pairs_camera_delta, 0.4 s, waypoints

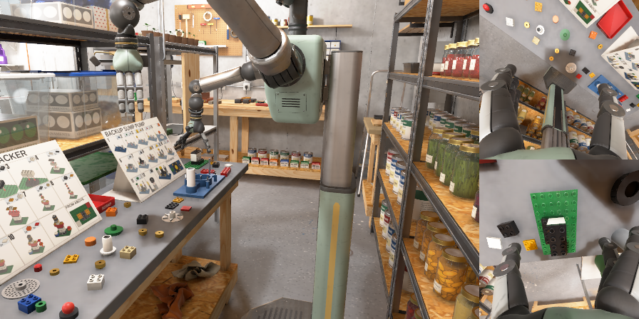R -229 -60 1860, -4 96 27, -96 -12 27, 126, tips 0 -74 145, 23 102 129, 0 73 147, -23 102 129. L -304 -156 1002, -1 97 26, -30 -25 92, 126, tips 0 76 145, 23 -74 147, 0 -74 147, -23 -74 147. Base. Camera 502, 1 -97 -25

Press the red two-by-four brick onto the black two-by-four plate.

R: position x=+3 y=-24 z=-11 grip=-23 thumb thumb_x=+0 thumb_y=+14 thumb_z=+0 index index_x=+0 index_y=+0 index_z=+0 middle middle_x=+0 middle_y=-15 middle_z=+0 ring ring_x=+0 ring_y=+0 ring_z=+0 | L: position x=+0 y=+0 z=+0 | base forward=+0 left=+0 turn_left=+0.0
